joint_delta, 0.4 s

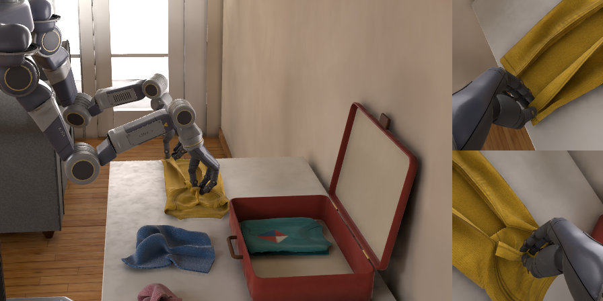R joints -15 34 6 78 -2 -91 -6, 539 -103 44, -28 -8 -96, 92 25 -29, 0, tips 13 44 122, 22 57 125, 4 59 125, -12 55 122, -28 57 109. L joints 43 30 -61 95 20 -91 24, 474 188 29, -29 -1 -96, -96 -3 29, 5, tips 15 -38 124, 21 -58 125, 4 -58 125, -13 -57 121, -28 -59 109. Torso joints 551. Base. Camera 420 -1970 858, 10 93 -35, 99 -10 2

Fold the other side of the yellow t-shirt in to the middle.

R498471502538505529499520t502483503i499507500m500506500r500510500l500510500 L525471485528467525492515t499509501i500493500m500493500r500492500l500492500 B500500500
